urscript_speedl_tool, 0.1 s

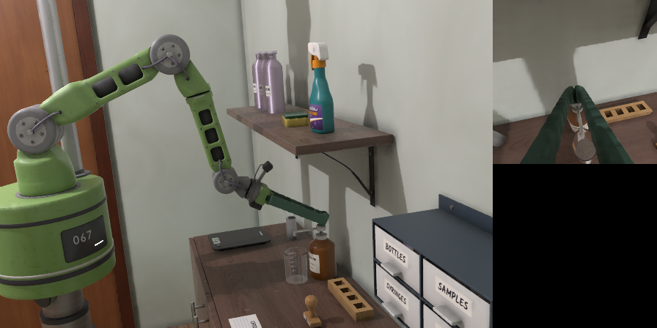R 184 519 1464, 87 49 11, 12 0 -99, 0. Camera 711, -2 22 98, 100 8 0

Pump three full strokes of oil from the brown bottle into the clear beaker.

speedl(in_tool([0.037, 0.000, -0.022, 0.00, 0.00, 0.00]), a=5)
rq_move(254)
